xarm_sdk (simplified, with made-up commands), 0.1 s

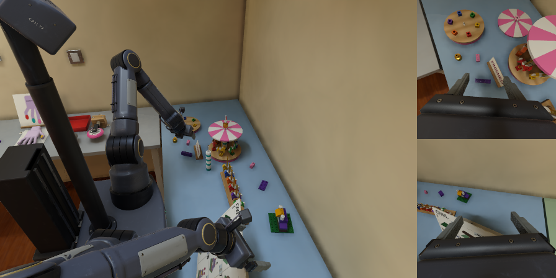R 412 -216 338, 68 18 -71, 25 -97 0, 110. L 309 558 151, 27 50 -82, 88 -48 -1, 78. Base. Camera 236 -565 987, 14 78 -61, 98 -18 -1
right.set_servo_cartesian([412.5, -215.5, 338.4, -179.9, -45.1, 14.7])
right.set_gripper_position(850)
left.set_servo_cartesian([308.8, 558.3, 150.8, -179.6, -34.6, 61.0])
left.set_gripper_position(602)
base.move(0.0, 0.0, 0.0)

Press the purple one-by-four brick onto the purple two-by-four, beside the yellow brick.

right.set_servo_cartesian([412.6, -215.4, 338.4, -180.1, -45.0, 14.8])
left.set_servo_cartesian([303.1, 566.0, 102.9, -179.5, -34.8, 61.0])
base.move(0.0, 0.1, 0.0)
